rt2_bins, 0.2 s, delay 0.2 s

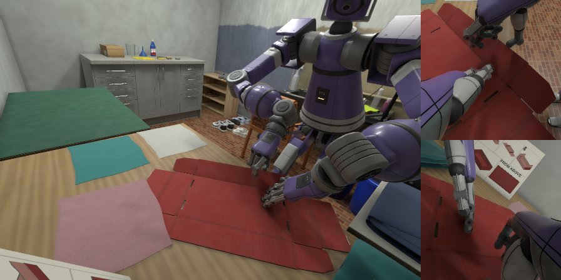R 495 96 35, 16 4 -99, 96 24 17, 31, tips 15 15 108, 16 78 107, 6 44 74, -10 40 66. L 488 252 41, -48 18 -86, -37 85 38, 30, tips 56 -104 75, 27 -144 97, 3 -155 101, -17 -145 97. Base. Camera 934 393 406, -54 -70 -46, -81 57 8

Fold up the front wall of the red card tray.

0 129 128 128 128 128 128 181 128 128 128 128 128 128 128 128 128 128 128 128 128 128 128 128 128 128 178 128 128 128 128 128 128 128 128 128 128 128 129 128 128 128
